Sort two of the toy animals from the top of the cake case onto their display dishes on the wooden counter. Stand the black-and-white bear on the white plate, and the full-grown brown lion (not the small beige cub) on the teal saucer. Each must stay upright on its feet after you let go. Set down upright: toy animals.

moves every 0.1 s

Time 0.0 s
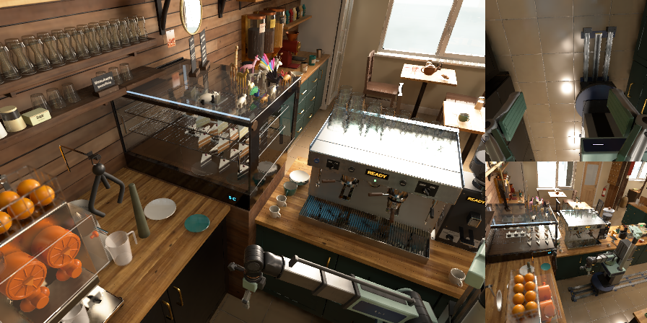C535 R503784420499600500547500588096e526738419

hold
R500499500
R500496500e500496500
R500491500e500491500
R500485500e500485500
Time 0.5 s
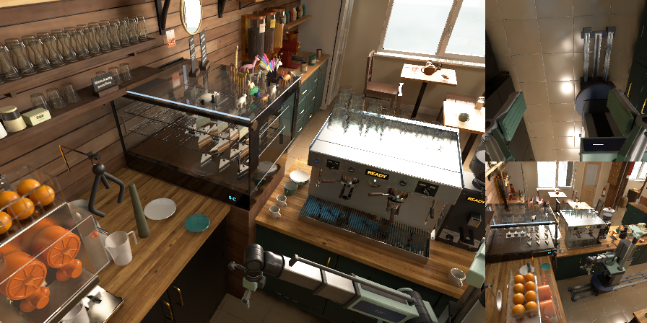C535 R503783420499600500547500588096e526737419

R500480500e500480500
R500475500e500475500
R500471500e500471500
R500466500e499466499
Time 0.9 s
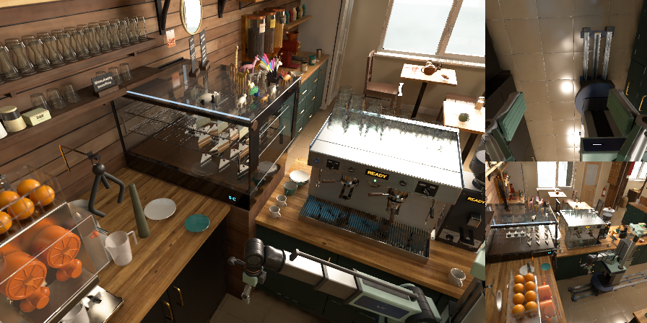C535 R503776420499600500547501588096e526730419

R500465500e500465500
R500465500e499465499
R500467500e500467500
R500468500e500468499
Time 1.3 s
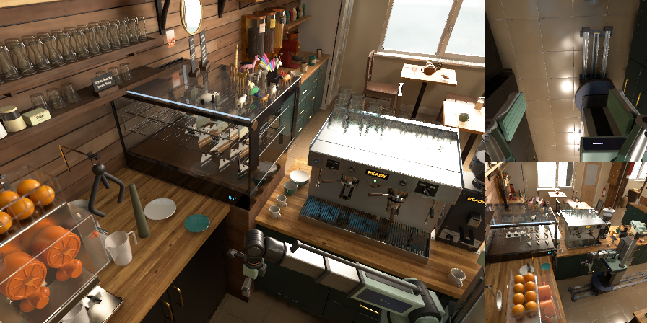C535 R503764420499600500547500588096e526719419

R500469500e500469500
R500470500e500470500
R500470500e500470500
R500469500e499469499
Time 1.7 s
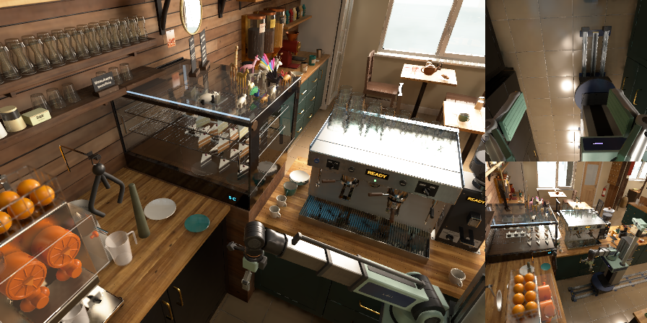C535 R503754420499600500547500588096e526709419

R500469500e500469500
R500470500e500470500
R500470500e500470500
R500470500e500470500
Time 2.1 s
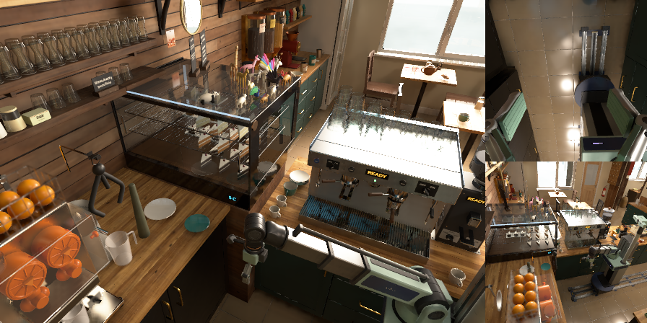C535 R503744420499600500547500588096e526700419

R500471500e500471500
R500473500e500473500
R500474500e500474500
R500473500e500473500
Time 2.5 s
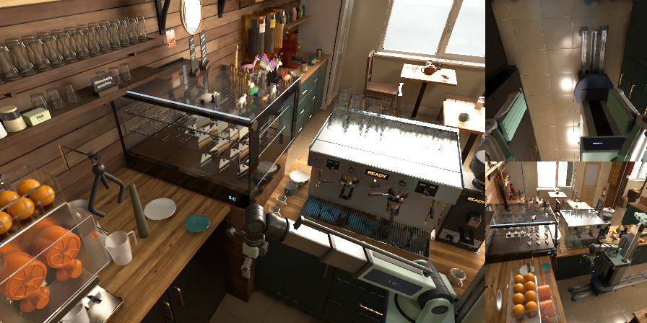C535 R503735420499600500547501588096e526691419

R500472500e500472500
R500472500e500472500
R500473500e500473500
R500474500e500474500
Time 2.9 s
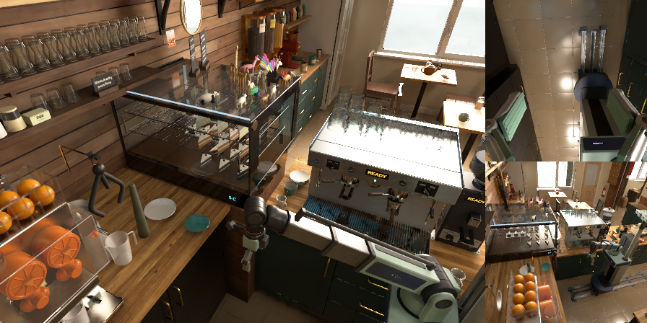C535 R503727420499600500547501588096e526682419

R500474500e500473500
R500472500e500472500
R500470500e500470500
R500471500e500471500
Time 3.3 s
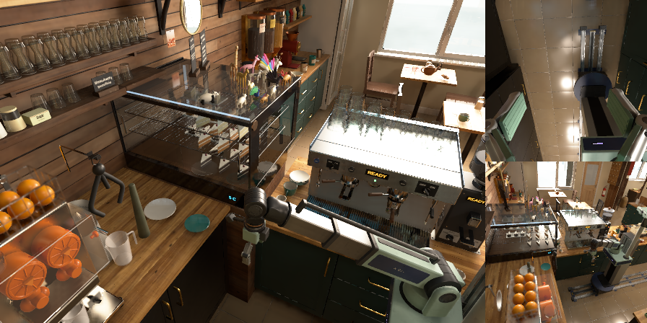C535 R503719420499600500547501588096e526673419

R500473500e500473500
R500478500e500477500
R500483500e501482500
R500488500e500488500
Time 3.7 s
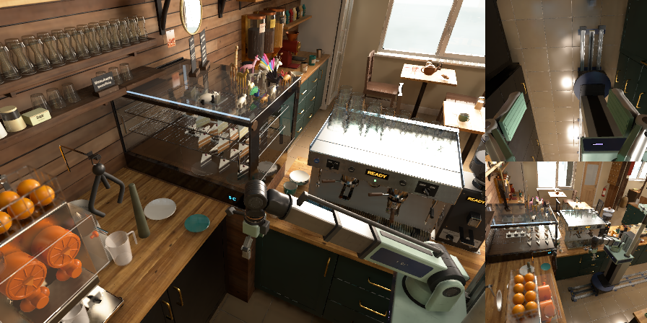C535 R503711420499600500547501588096e526665419

Re500493500
hold
hold
hold
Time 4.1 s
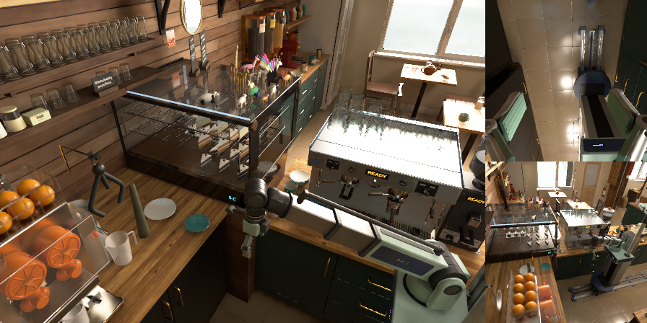C535 R503710420499600500547501588096e526664419

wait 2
B503500499
B511500496
B522500492
B532500487
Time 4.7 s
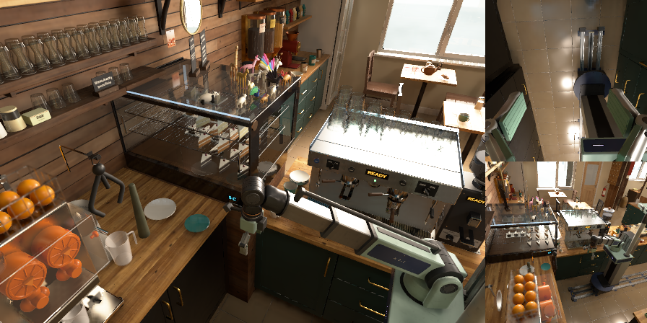C535 R499710424498600500548501588096e522664422

B541501484
B549501481
B556502478
B562503476
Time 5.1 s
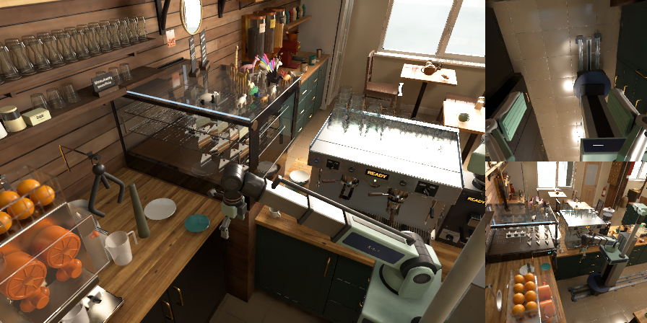C535 R482710443499600500553501585096e505664440

B566504475
B567506474
B568507473
B567508473
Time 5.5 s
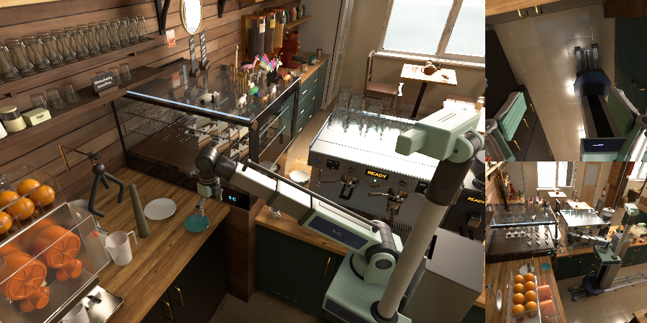C535 R459710470499600500559501580096e482664466

B564510474
B559510476
B554510478
B547510481
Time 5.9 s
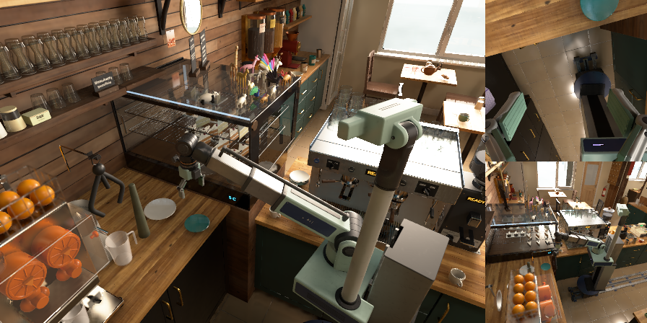C535 R439710495499600500565501576096e462664489

R500500499 B540509484
B531507487
B521505491
B511503495
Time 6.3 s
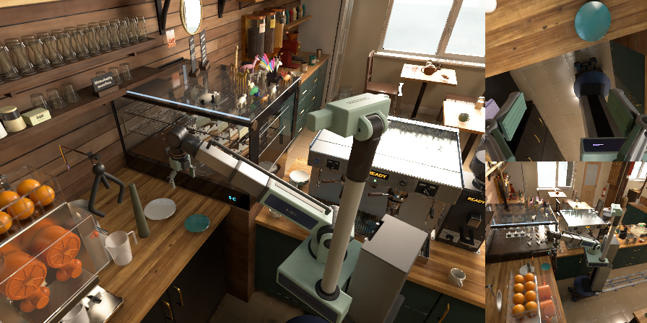C535 R428710508499600500568501573096e451664501

hold
hold
hold
hold
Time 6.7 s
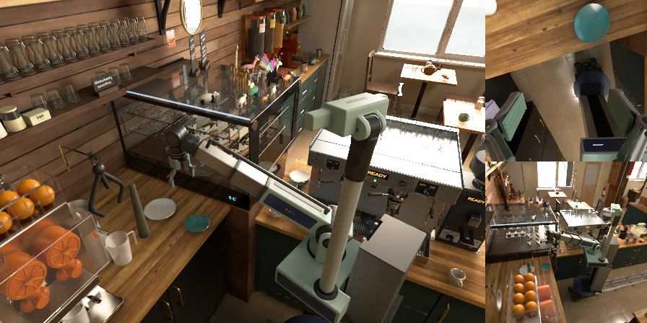C535 R428710509499600500568501573096e450664502

hold
hold
R500495500501499502500
R500488501502499505500
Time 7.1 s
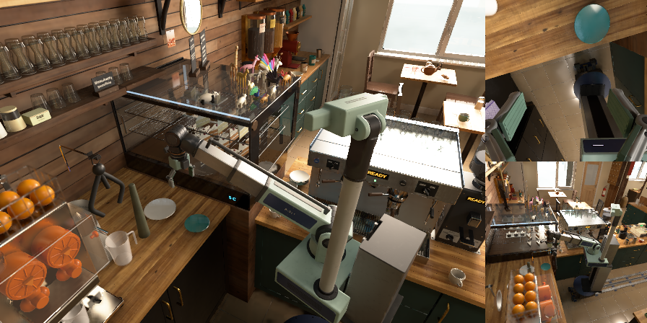C535 R428709509498600501568501573096e450664502

R501477503502497506500
R502466507503495507500
R503457513503492507500
R504451520504490507500
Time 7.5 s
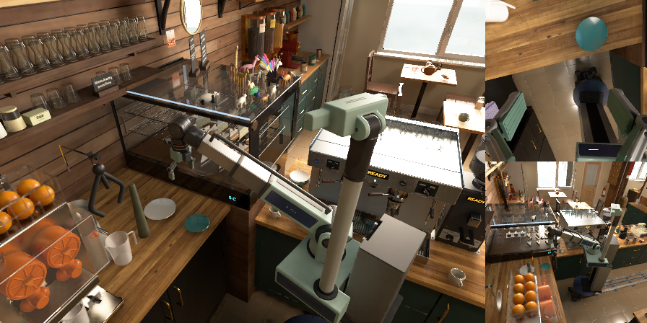C535 R428700511491600503564503576096e454656502

R506447528505489507500
R508445536506487506494
R510445543506485505500
R512446549507484504488
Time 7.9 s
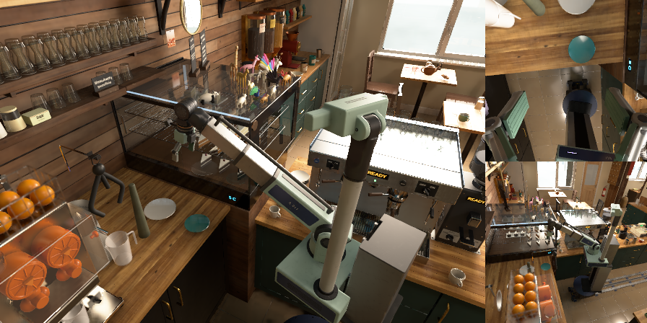C535 R431681522483598507551502586087e459641509

R513447553507483504500
R513450556508482503494
R514452557508481502500
R514454559509480501493
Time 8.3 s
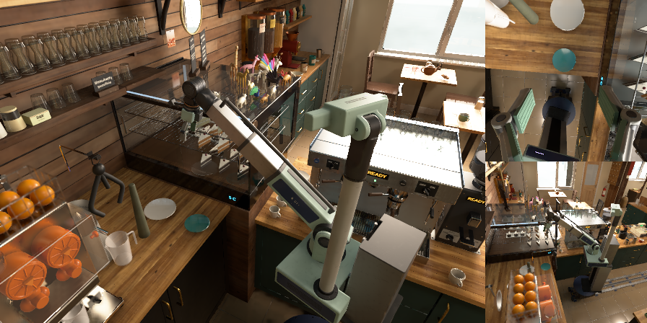C535 R435665540478597511533497594076e465627522

R514455560509479500500
R514457561509479499494
R514458562509479498500
R515460563508479498500
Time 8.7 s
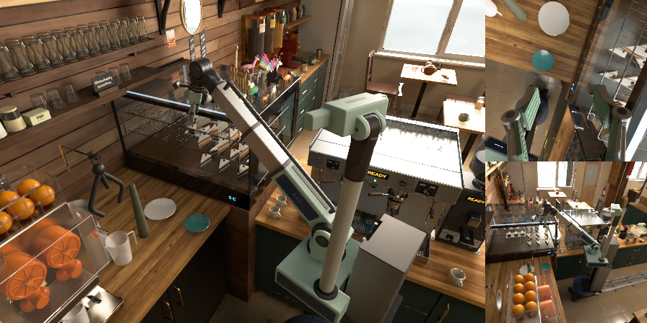C535 R440652559476596515510487599067e469615538

R515463564508479498500
R515465566507480497500
R515468567506480497500
R514472568506481497500
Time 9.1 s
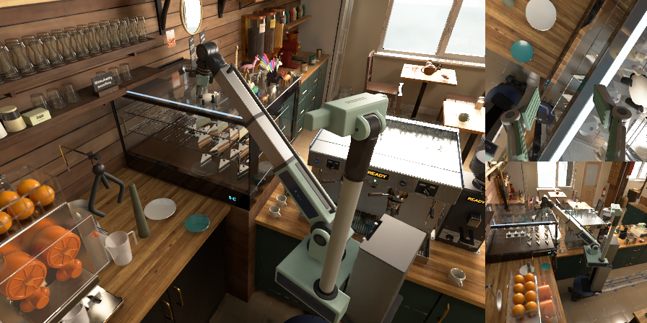C535 R445641580475595516488480597067e473604556

R514478569505483497500
R513484568504485497500
R512491565502487496500
R511498560501489496500
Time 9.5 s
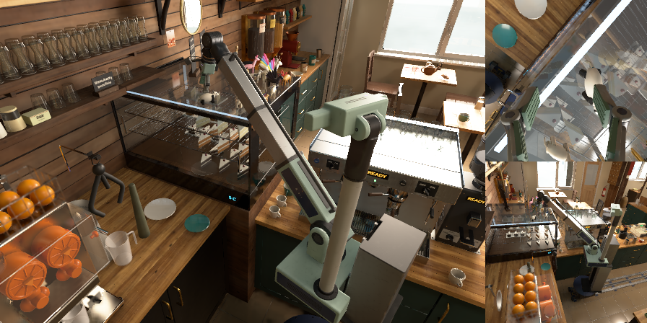C535 R449636601476596515471478593067e476597576

R509506554500491496500
R507512547499493497500
R504516539499495497500
R503516530499497498500
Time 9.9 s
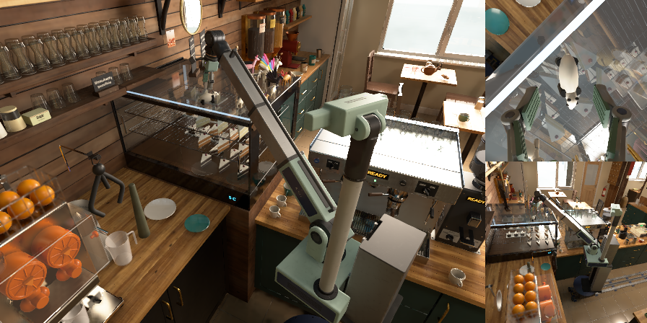C535 R451639616478597512463480591067e476599592

R502512519
R501507510
hold
hold
hold
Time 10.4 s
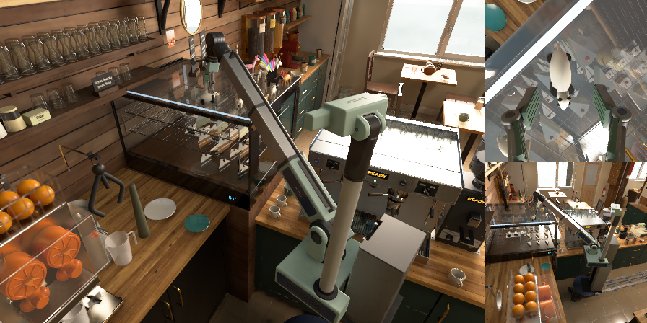C535 R452641619479597512462480590067e476601597

R498511499499499499500
R497522499498499498500
R495530499497499497500
R495532500497499497500
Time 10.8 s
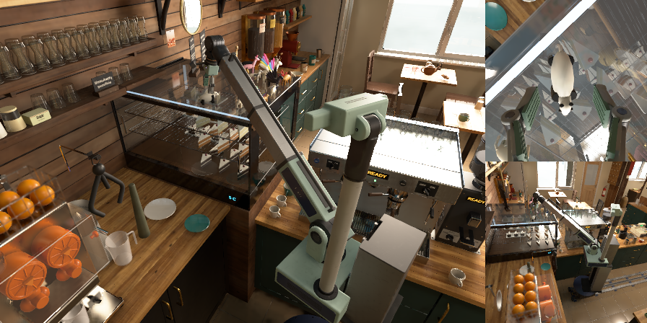C535 R451646619480597510461482590067e475606598

R495531500497499497500
R496529500
R496527501498500498500
R496523502498500498500
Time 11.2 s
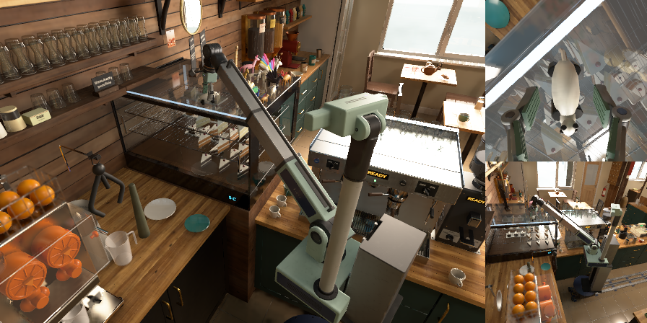C535 R450655619482598508460486591067e472614599

R497515501
hold
R500504500
hold
